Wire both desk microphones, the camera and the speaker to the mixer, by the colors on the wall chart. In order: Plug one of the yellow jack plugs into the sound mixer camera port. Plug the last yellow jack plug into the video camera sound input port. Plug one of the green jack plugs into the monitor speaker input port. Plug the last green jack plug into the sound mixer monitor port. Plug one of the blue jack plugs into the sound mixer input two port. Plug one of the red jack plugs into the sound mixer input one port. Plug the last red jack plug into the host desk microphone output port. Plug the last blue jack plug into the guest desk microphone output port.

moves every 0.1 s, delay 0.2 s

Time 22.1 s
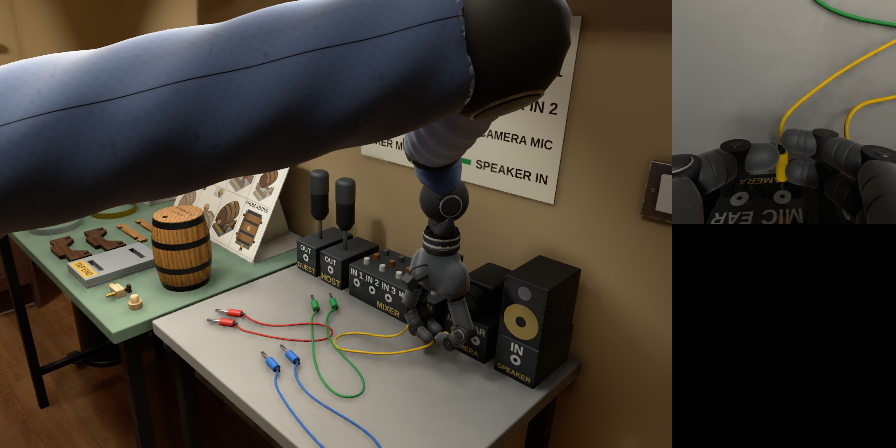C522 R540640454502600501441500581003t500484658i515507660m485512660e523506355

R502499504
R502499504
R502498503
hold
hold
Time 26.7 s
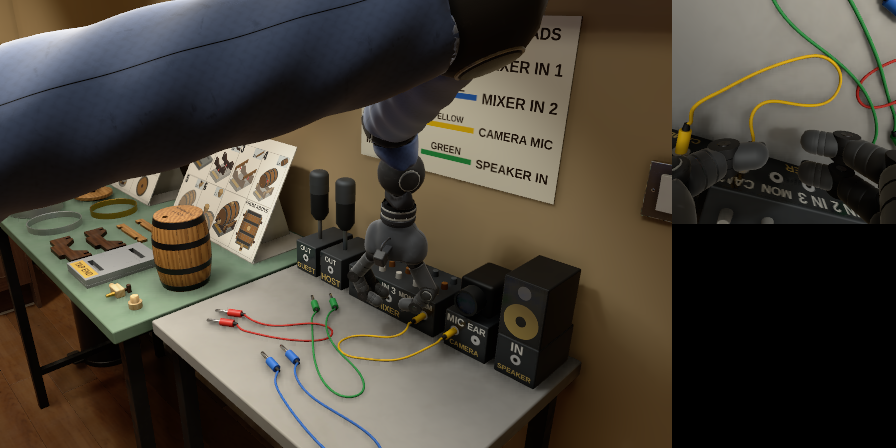C522 R521632472497599511412492547027t500475659i515524660m485524660e520499363

R464501535498483505500e485504544
R463506535498485504500e482506548
R465510532498488504500e483510544
R475514523499492503500
R487516512500496501500
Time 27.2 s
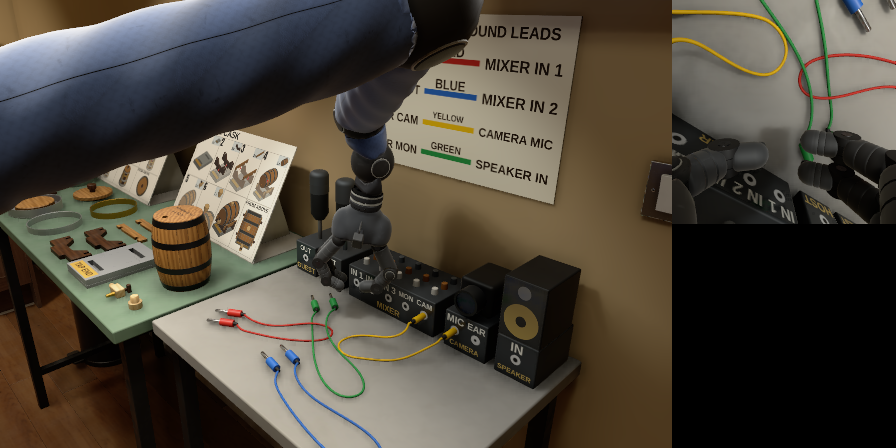C522 R502634490486599504403485519027t500475659i515524660m485524660e513500385

R495511503500498500500
hold
hold
hold
R497508500501492500500
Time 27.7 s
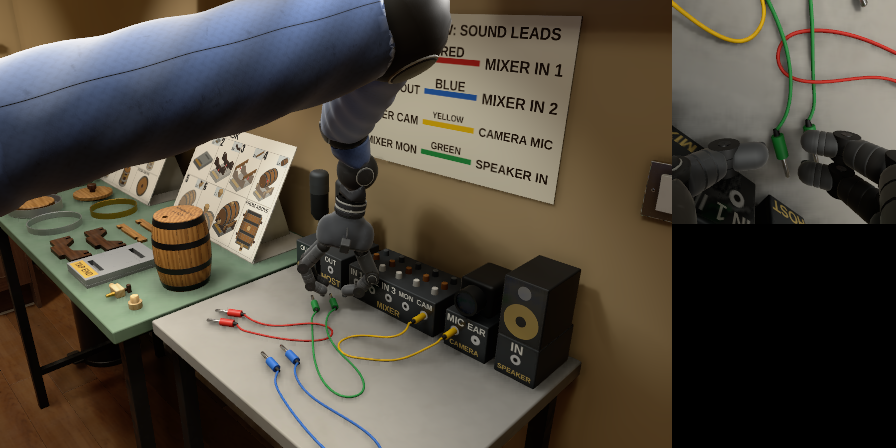C522 R496640497483598501402482511027t500475659i515524660m485524660e510505395

R497517499501486500500
R498519499500489499500
R500516501
R500512501
R501508501
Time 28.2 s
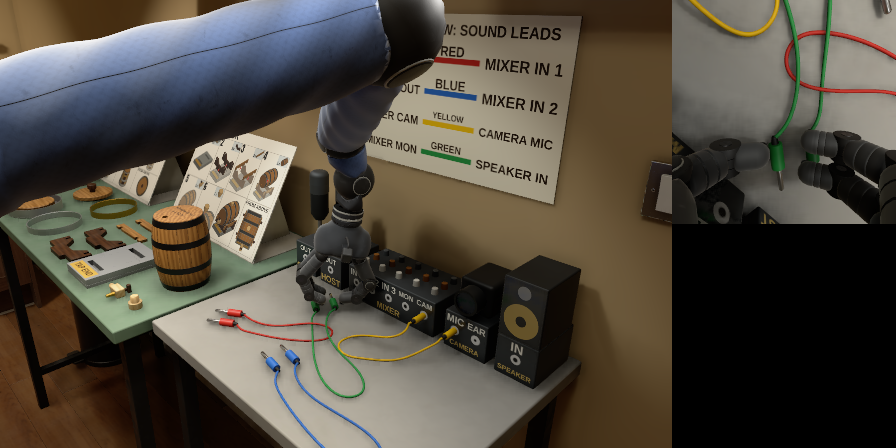C522 R494645496484599501401484498025t500476658i515524660m485524660e509507397

hold
Rt500498500
Rm500501501
Rt500497500
Rt500497501m500501502
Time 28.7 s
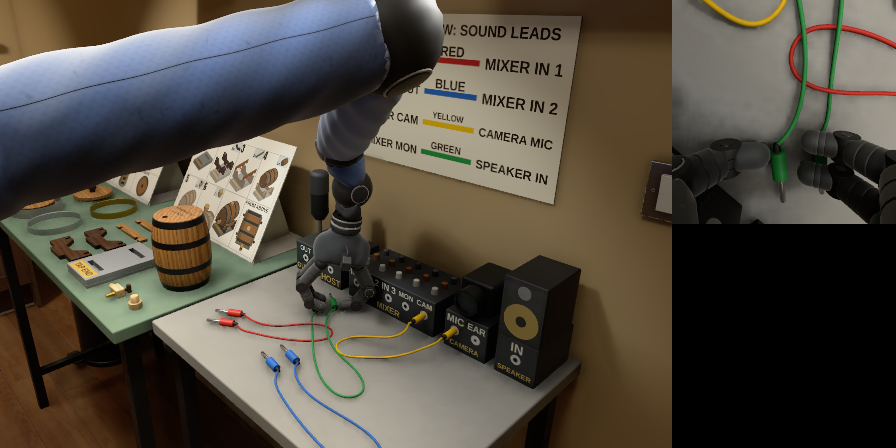C522 R494649496484599501401484498025t500476658i515524660m485523659e509509398

Rt500503500i500496500m500497501
R501500501t500504500i500495500m500496501
R501499501t500504500m500496501
Rt500503500i500495500m500496500
Rt500502500i500495500m500495500
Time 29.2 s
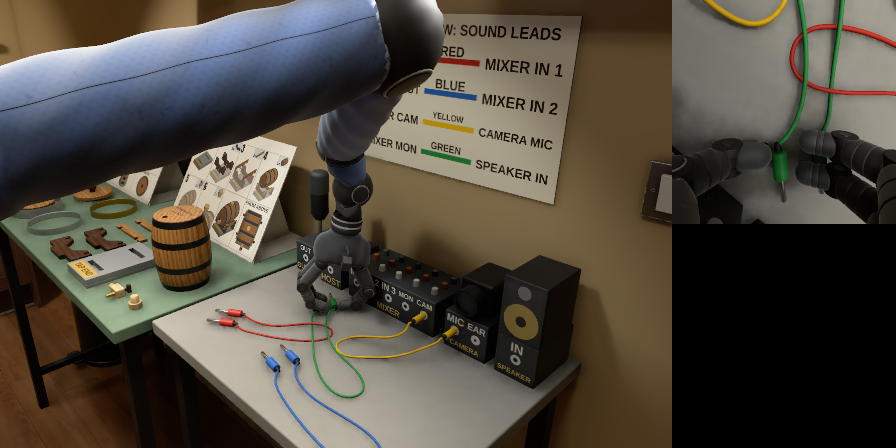C522 R495649496484599501401484498020t500479658i515521660m485521660e509509398

Rt500502500i500495500m500495500
Rt500503500i500495500m500495500
Rt500499500i500499500m500499500
R499499500t500502499i500497499m500497499
Rt500503498m500497498
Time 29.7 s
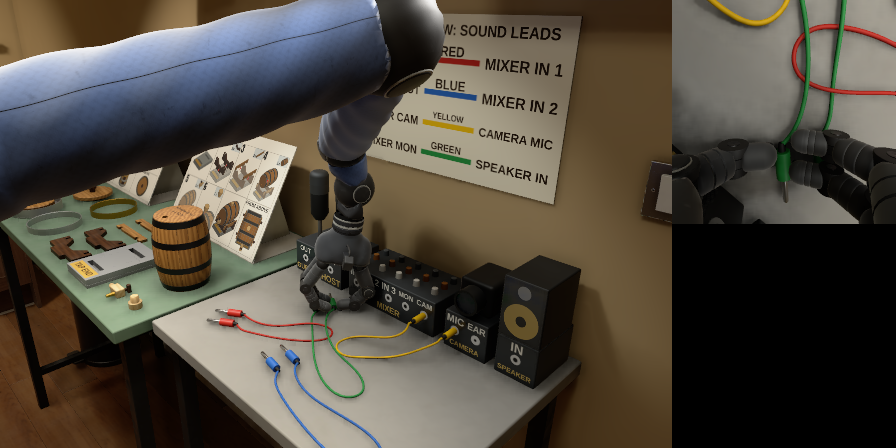C522 R495649496483599500401483497010t500482659i515515660m485515660e509509398

R499499500
Rm500497498
Rt500503498i500497498m500496498
Rt500504498i500496498
hold
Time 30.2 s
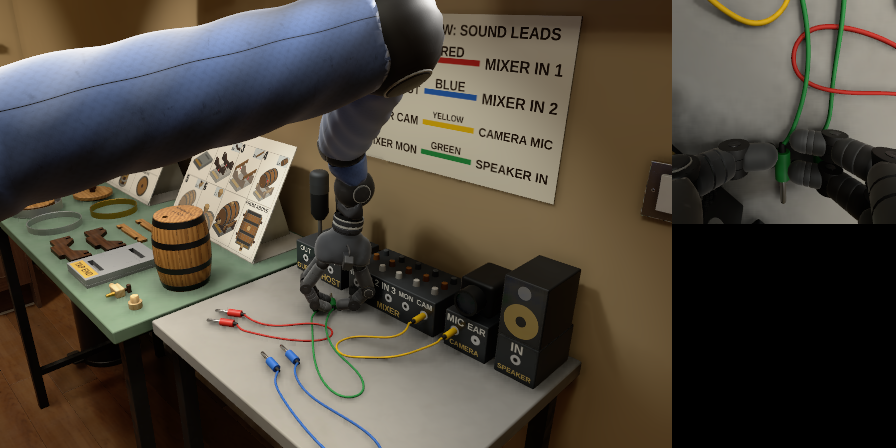C522 R495649496483599500401483497009t500483658i515514660m485514660e509509398

Rt500505498i500496498m500496498
Ri500496498
Rm500495498
Rt500505498i500495498
hold
